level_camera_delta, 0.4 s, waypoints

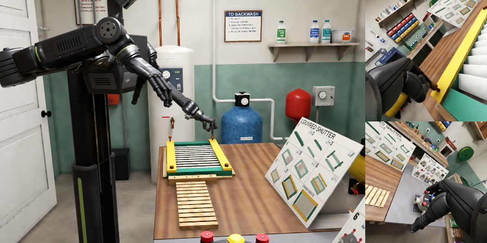R -84 125 819, 0 100 0, 95 0 -33, 81, tips 13 -10 103, 18 89 104, 3 90 105, -11 90 102, -24 88 86. L 161 452 1737, 29 94 -15, -84 33 42, 0, tips 18 -37 68, 15 -39 104, 5 -37 62, -8 -34 56, -19 -32 50. Base. Camera 539, 0 21 98, 100 2 0

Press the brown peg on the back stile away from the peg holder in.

R500501499 L498513501t500500500i500498501m500500500r500500500l500500500 B500500500
